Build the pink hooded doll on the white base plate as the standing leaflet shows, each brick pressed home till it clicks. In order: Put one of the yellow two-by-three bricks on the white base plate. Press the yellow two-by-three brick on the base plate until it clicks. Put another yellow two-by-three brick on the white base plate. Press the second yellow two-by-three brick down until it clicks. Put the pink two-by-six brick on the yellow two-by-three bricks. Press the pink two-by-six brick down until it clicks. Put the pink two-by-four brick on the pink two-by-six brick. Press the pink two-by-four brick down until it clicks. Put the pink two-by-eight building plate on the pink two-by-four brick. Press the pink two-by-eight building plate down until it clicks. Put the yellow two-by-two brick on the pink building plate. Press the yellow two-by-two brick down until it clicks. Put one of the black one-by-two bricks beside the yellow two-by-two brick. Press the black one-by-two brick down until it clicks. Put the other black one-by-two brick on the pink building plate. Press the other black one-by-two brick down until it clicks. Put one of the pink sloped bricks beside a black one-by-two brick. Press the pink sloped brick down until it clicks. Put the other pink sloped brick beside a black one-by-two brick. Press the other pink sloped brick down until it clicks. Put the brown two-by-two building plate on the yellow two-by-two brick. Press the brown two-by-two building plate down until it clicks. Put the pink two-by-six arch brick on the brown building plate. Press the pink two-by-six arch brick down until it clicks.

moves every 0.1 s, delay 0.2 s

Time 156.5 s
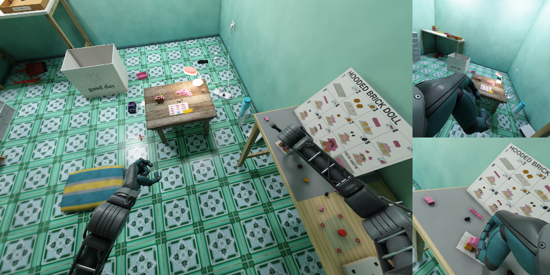C561 R596680344499600500586501552000t518536605i519557607m506544569r490541563e619622251 L452648302559567546562500421013t518473607i517433607m506456574r490460566e408641177 E487560

R500496500t500497499m500499503
R500496500
R500496500t500500499
hold
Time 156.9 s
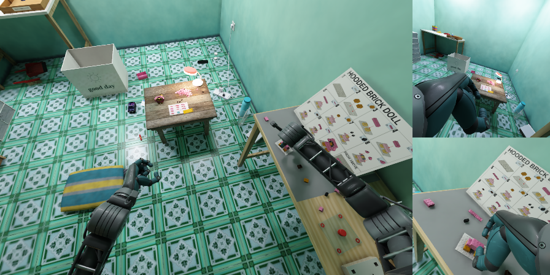C560 R597677344499600500585501553015t517526607i517568608m506544573r490540566e622620251 L454647300558567546563500422013t518473607i517433607m506456574r490460566e411640175 E487560

hold
hold
R500503500t500511500i501489500
R500505500t500502499i500498499r500500499
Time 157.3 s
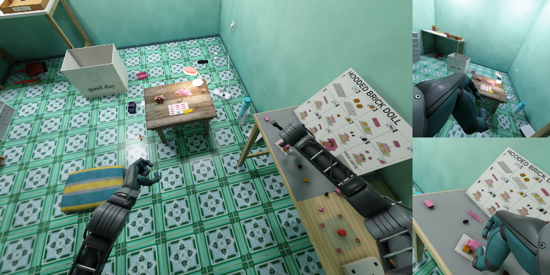C560 R597677344499600500585501553014t517526606i517568608m506543574r490540566e622620251 L453647300558567546563500422013t518473607i517433607m506456574r490460566e411640175 E487560

R500506500t500503500i500497500r499500500
R501506500500499499500t500502500i500499500r499500500
R501506499t500500499i501495499m500500499r500500499
R500506499t500501500i500496500m499500500r501500500
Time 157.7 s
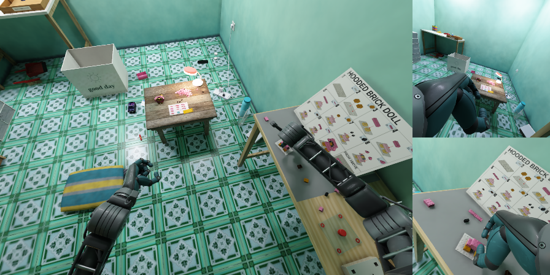C560 R597679344500600500585500553007t517531606i518563608m506543574r490540566e622621251 L453647300558567546563500422013t518473607i517433607m506456574r490460566e411640175 E487560

R500506500t500503500i500496500
R500505500t500503501m500500501
R499506499t500504500i500498500
R499508498t500499500
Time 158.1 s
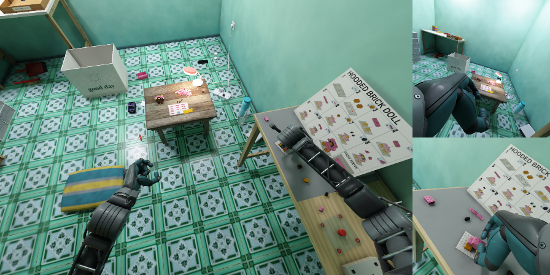C560 R597681344500600500584500553002t517534606i518559608m506543574r490540566e621621251 L453647300558567546563500422013t518473607i517433607m506456574r490460566e411640175 E487560

R499510497t501502498i501497499m500500499r500500499
R498513496t501503498i501496499m500500497r500500497
R497515494t501504499
R497518493t501504499i501495500m500500497r500500497
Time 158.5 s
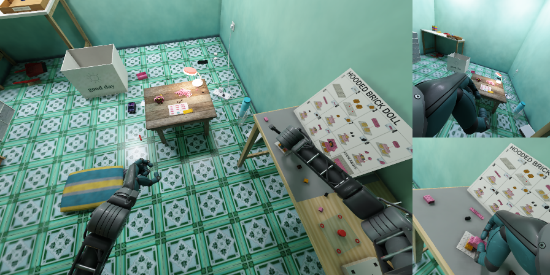C560 R597682344500600501585499553001t517534605i519558606m506543573r491540565e621622250 L454648300558567547563500422013t518473607i517433607m506456574r490460566e411640175 E487560

R497521492t501505499i501494499m500500497r500500497
R497524491
R497527491i500493500m500500497r500500497
R497529490
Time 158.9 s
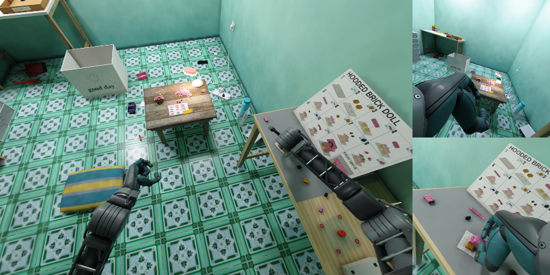C560 R597683344500600503585499553001t517535603i520559605m506543569r491540561e621622249 L454648300558567547563500422013t518473607i517433607m506456574r490460566e411640174 E487560

R497529490m500500497r500501497
hold
Rm500500497
Rm500500497r499501498
R497527490
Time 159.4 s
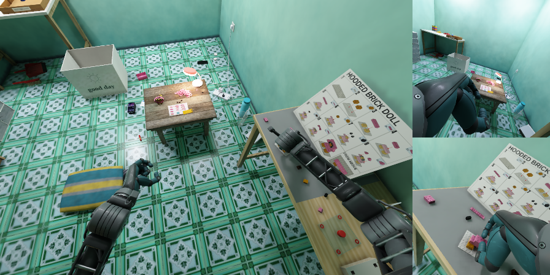C560 R597683344500600504585498553001t517535602i519560603m506543566r491541558e620623249 L454648300558567547563500422013t518473607i517433607m506456574r490460566e411640174 E487560

R498522491
R498517493m500502499r500502499
R499511495
R499506497
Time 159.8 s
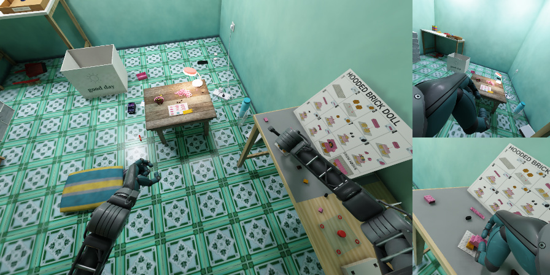C560 R597683344500600503585498553001t517535603i519559604m506544563r490542556e620623249 L454648300558567547563500422013t518473607i517433607m506456574r490460566e411640174 E487560

R499501498e501496504
R500496499t501504499i501495499
R500494500t500502499i500499499
R500493501t500500499i500502499
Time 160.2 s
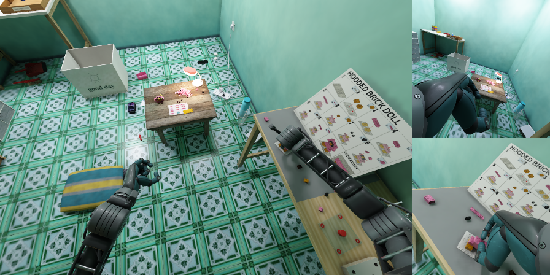C560 R594684346500600500586500551002t517534606i519557607m506545563r490544555e615623252 L449649305559567545561500421013t518473607i517433607m506456574r490460566e403642181 E487560

R502490503
R505488505500501500500i500501499
R514490512500503500500i500501500m500499503r500498503
R523494521500505500500t500493501i499507501m500498507r500499505
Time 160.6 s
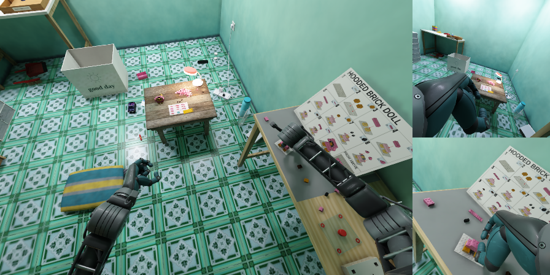C560 R595680347500600500586500551002t517534605i519558606m506545563r490544555e616622253 L449649305559567545561500421013t518473607i517433607m506456574r490460566e404642181 E487560

R530497528500506500500t500492502i499509501m500498507r500499505
R533500531500507500500t500493502i499508501m500499507r500499505
R529506527500506500500t500497501m500500505r500499505
R522513520500504500500t500499500r500499504
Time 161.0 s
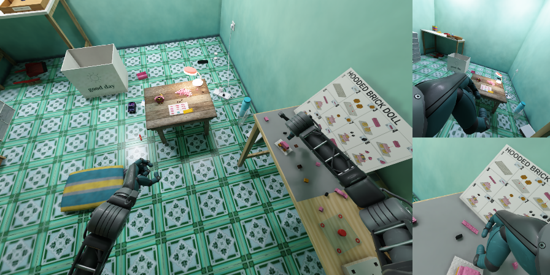C560 R610676356500600500589500545012t517527607i518567607m506543570r490542561e618619258 L454647300558567546563500422013t518473607i517433607m506456574r490460566e411640175 E487560

R512517511r500499503
R504516504501501499500m500500501r500499502
R500510500
hold
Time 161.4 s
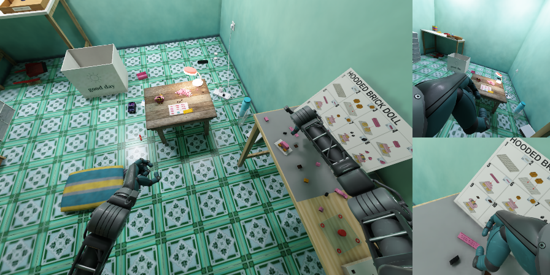C560 R616682362500600500591500542014t517526607i518568607m506543574r490540565e613619263 L454647300558567546563500422013t518473607i517433607m506456574r490460566e411640175 E487560

hold
hold
R502503500
R503507500
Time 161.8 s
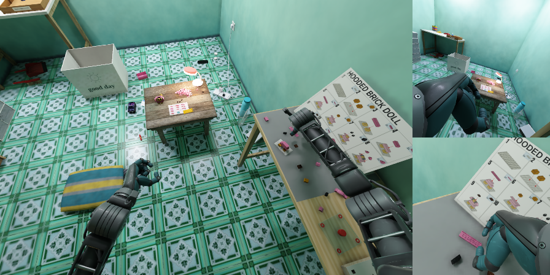C560 R616683362500600500591500542014t517526607i518568607m506543574r490540566e613620263 L454647300558567546563500422013t518473607i517433607m506456574r490460566e411640175 E487560

R504510500
R503511500
R502511499
R500510499
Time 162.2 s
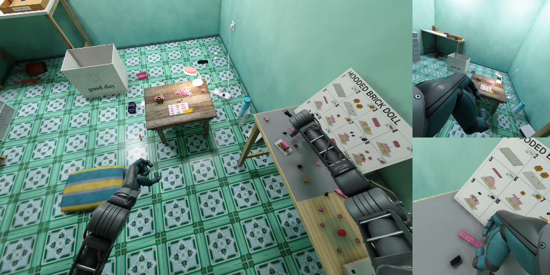C560 R618686362500600500591500542014t517526607i518568607m506543574r490540566e612620263 L454647300558567546563500422013t518473607i517433607m506456574r490460566e411640175 E487560

R500509500
R500506500
R500503500
hold
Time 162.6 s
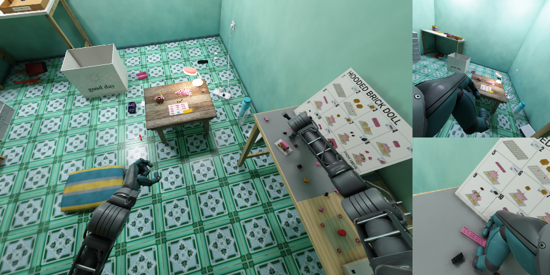C560 R618690362500600500591500542014t517526606i518568607m506543574r490540566e611621263 L453647300558567546563500422013t518473607i517433607m506456574r490460566e411640175 E487560

Ri499500501
R500502500499500500500
hold
Rt501499500
R500501499
